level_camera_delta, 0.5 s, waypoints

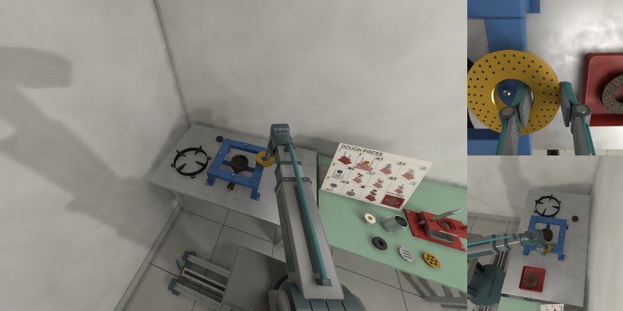R 209 674 548, 4 99 11, 96 -1 -29, 33. Base. Camera 837, 0 76 65, 100 0 0

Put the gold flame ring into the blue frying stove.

R380519535500476501467
